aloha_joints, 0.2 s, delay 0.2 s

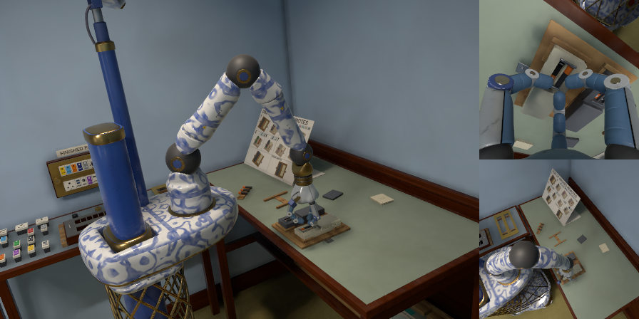R joints 47 36 16 124 -26 23 -92, 375 -201 59, 0 -1 -100, 12 99 -1, 20, tips 0 -18 133, 15 9 133, -16 9 134. Torso joints 584. Base. Camera -424 -1153 760, 48 81 -34, 83 -55 -13
[0.815, 0.631, 0.286, 2.165, -0.456, 0.398, -1.608, 0.14, 0.000, -0.018, 0.133, 0.015, 0.009, 0.133, -0.016, 0.009, 0.134, 0.584, 0.000, 0.000, 0.000]

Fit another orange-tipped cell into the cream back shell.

[0.820, 0.621, 0.295, 2.164, -0.447, 0.416, -1.609, 0.14, 0.000, -0.017, 0.133, 0.015, 0.009, 0.133, -0.015, 0.009, 0.133, 0.584, 0.000, 0.000, 0.000]
